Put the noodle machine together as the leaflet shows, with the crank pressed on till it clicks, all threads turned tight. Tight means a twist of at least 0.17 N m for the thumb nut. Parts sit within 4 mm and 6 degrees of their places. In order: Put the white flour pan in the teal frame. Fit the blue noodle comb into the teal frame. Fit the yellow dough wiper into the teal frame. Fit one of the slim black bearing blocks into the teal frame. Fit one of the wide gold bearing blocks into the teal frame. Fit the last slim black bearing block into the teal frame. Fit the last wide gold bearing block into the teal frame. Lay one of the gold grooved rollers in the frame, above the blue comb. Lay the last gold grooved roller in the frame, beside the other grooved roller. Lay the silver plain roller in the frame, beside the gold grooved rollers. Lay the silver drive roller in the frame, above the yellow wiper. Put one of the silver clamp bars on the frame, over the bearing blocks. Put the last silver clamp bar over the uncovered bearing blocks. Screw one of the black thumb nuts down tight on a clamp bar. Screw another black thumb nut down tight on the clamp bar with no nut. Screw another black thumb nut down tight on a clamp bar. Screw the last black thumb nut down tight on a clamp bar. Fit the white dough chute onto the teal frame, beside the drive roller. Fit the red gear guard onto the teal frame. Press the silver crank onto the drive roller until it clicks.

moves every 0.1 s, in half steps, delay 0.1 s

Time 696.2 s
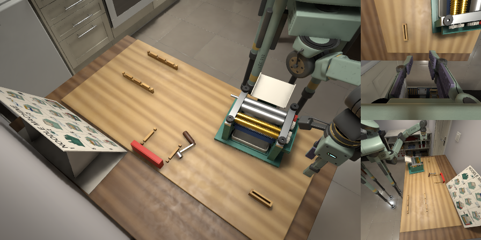C556 R574635312500600500560500580038e645613352

B480460500
B480459500
B479457500
B478457500
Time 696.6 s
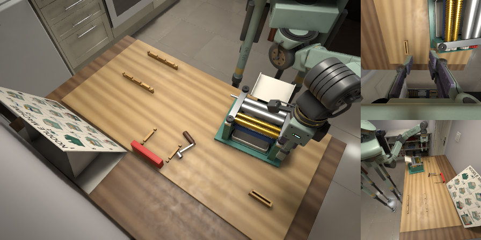C556 R559635324500600500560500580038e630613364

B477455501
B477455501
B477455500
B477455500
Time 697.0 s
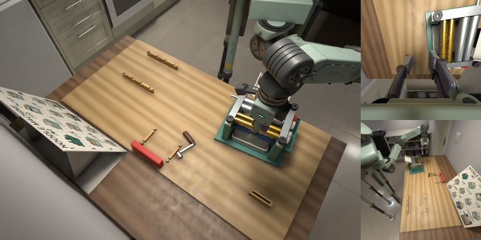C556 R543635338500600500559500580038e614613377

B478455500
B478455500
B478457500
B479459501
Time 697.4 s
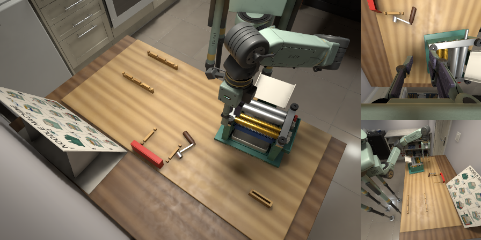C556 R528635349500600500559500580038e597613391

B479459501
B481462500
B481463500
B483466500
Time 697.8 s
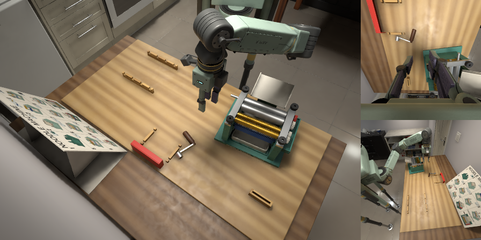C556 R510635363500600500559500581038e581613403

B484468500
B485471500
B487473500
B488476500
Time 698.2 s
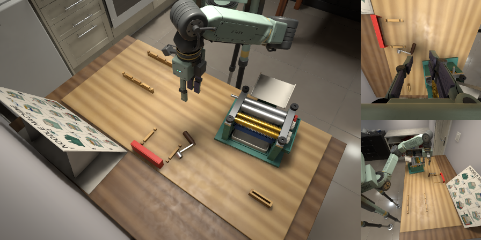C556 R499635372500600500559500581038e569613413

B490480500
B491483501
B493486501
B495489500
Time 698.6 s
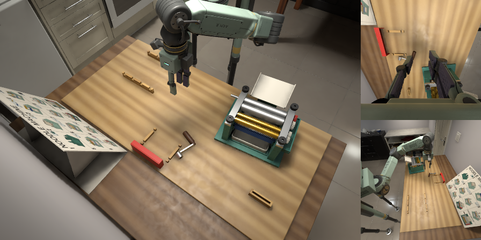C556 R491635379500600500559500581038e561613419

B496493500
hold
hold
hold
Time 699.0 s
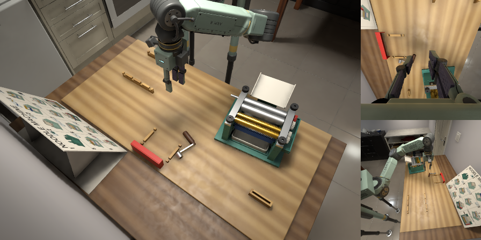C556 R487635382500600500559500581038e558613422

hold
hold
hold
R498502496
R490512484
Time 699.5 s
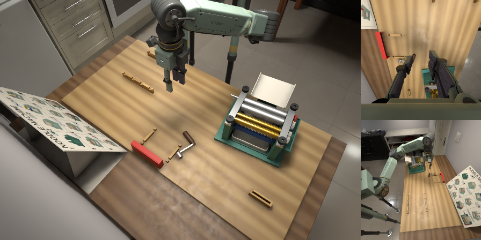C556 R487635382500600500559500581038e558613422

R478526470
R468540451
R460548439
R456552433
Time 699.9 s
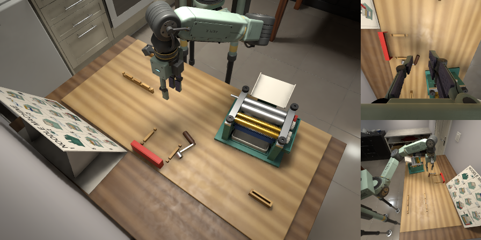C556 R484638377500600500559500581038e554615418

R456552433
R455554432
R453554431
R453554431499502502500
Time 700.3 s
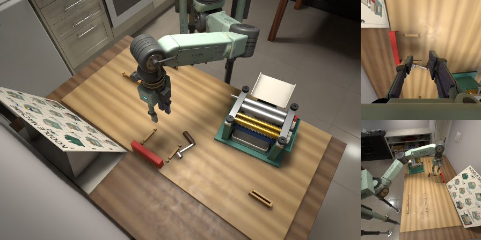C556 R474651361500600501559499581038e541621412

R456550433
R463546441
R469538452
R478530467
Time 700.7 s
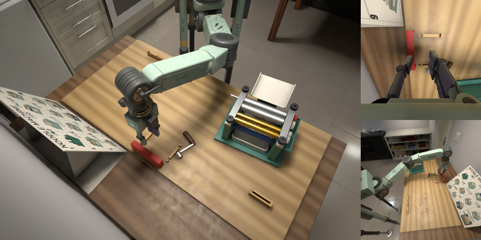C556 R464662347500600501560499580038e526626408

R488524480
R495512491
hold
hold
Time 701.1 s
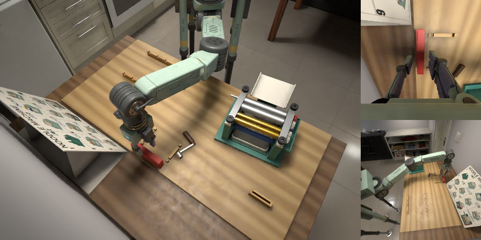C556 R461668342500600500560500580038e519629407

hold
R500500500
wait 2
R500518500
R501534498
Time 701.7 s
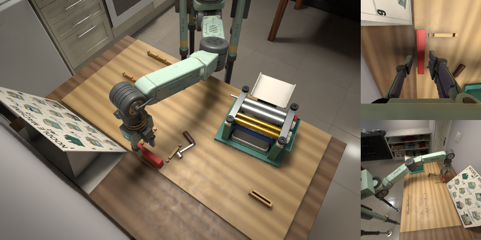C556 R461668342500600500560500580038e520629407

R501536498
R501522498
R502510501
hold
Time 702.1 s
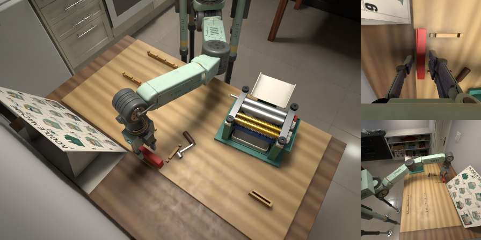C556 R461674342500600500560500580038e522632407

hold
R498500499501500498462
hold
hold
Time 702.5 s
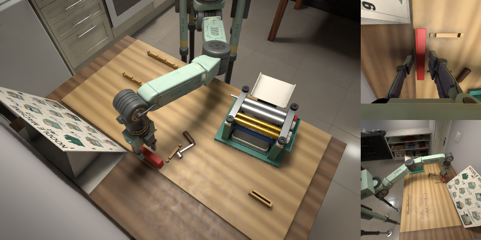C556 R462674342500600500560500580036e521632407

hold
hold
hold
hold
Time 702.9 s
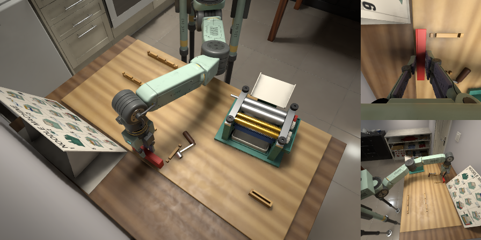C556 R461674342500600500560499580021e521632407

hold
hold
hold
R504474501
R514448501500496500500
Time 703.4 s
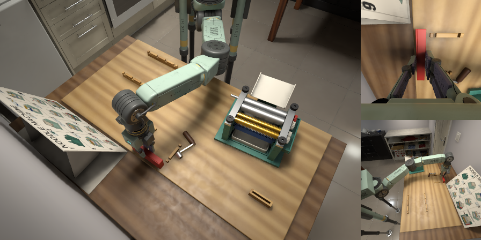C556 R462674342500600501560499580020e521632407

R546432504499482502500
R577432506500468500500
R600432507500460500500
R609436509500456500500
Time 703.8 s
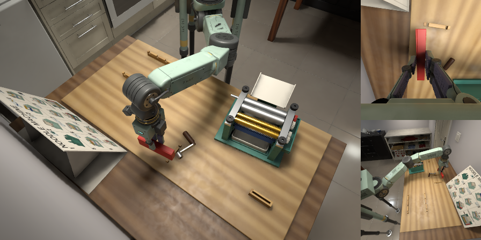C556 R474660343500600500546500589020e527626408

R613436510500454500500
R613436510503454500500
R610438510503456500500
R612440508501456498500
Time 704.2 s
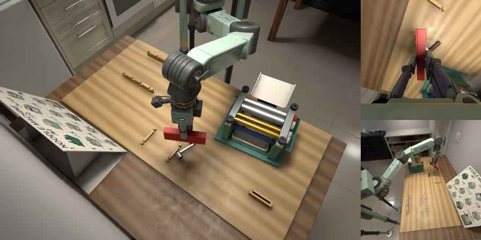C556 R498646345500600500513500599020e544618414

R617442508500452500500
R616452509500452500500
R620460510501452498500
R622470509501452498500
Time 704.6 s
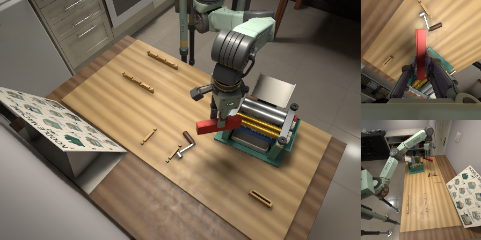C556 R524634347499600500477500597020e555612421

R625474508501450498500e536478535
R629474509500448500500e532474534
R623472510498450499500e520476529
R623478510500450497500e511480522
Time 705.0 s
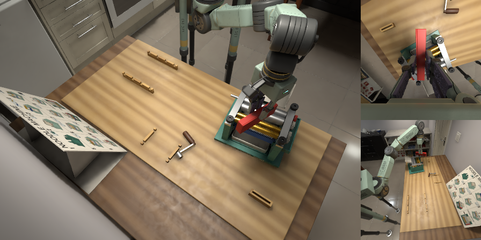C556 R551628349499600500442499582020e563608428

R617496508501452498500e511492514
R607518507500458500500e524506512
R589538505498466499500e539518516
R563550505500474497500
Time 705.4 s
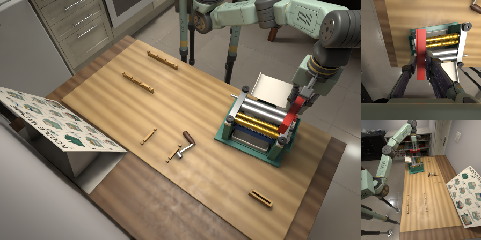C556 R576629351499600500418499557020e567606431

R536546503501484498500
R517536501500492500500
R506520499
hold
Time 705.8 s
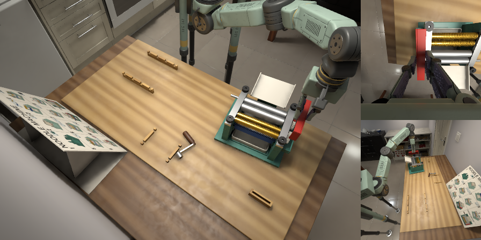C556 R583638351500600500412500548020e575610434

R500500500
hold
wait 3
R500510500
R500524500
